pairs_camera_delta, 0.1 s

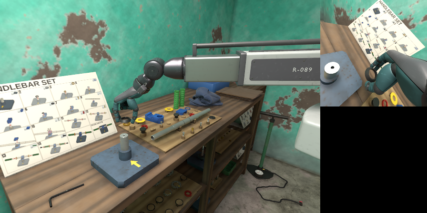R -136 48 722, -4 93 36, -96 -14 24, 42, tips 15 16 122, 24 74 123, 6 74 123, -9 31 76, -18 32 69. Base. Camera 433, 2 -93 -36

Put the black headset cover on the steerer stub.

position x=+8 y=+1 z=-52 rotation rx=-0.2 ry=-2.7 rz=-1.4 grip=-2 thumb thumb_x=+0 thumb_y=+2 thumb_z=+0 index index_x=+0 index_y=-1 index_z=+0 middle middle_x=+0 middle_y=+0 middle_z=+0 ring ring_x=+0 ring_y=+1 ring_z=+0 little little_x=+1 little_y=+0 little_z=+1
